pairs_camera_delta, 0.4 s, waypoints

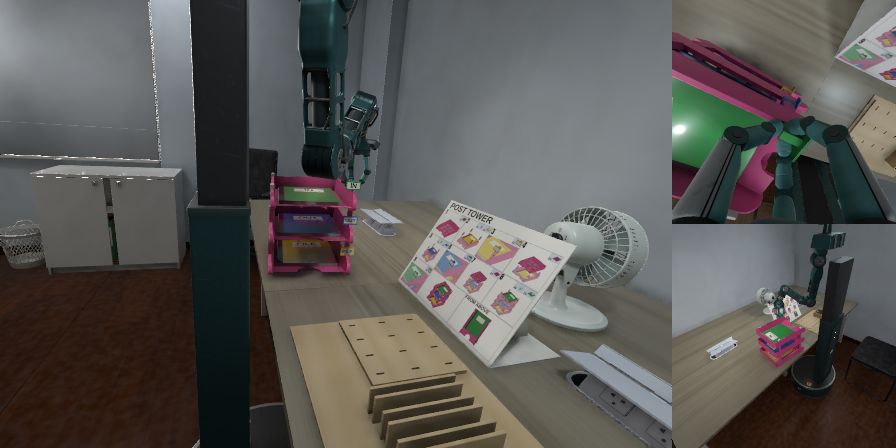R 51 -127 1088, -6 96 26, 15 27 -95, 8, tips 0 -10 153, 12 7 151, -11 6 151. Base. Camera 1211, 7 -96 -27

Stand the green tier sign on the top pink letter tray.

position x=+0 y=+4 z=+1 grip=-8 thumb thumb_x=+0 thumb_y=+3 thumb_z=-1 index index_x=-15 index_y=-9 index_z=-9 middle middle_x=+15 middle_y=-8 middle_z=-9 | base forward=+0 left=+0 turn_left=+0.0
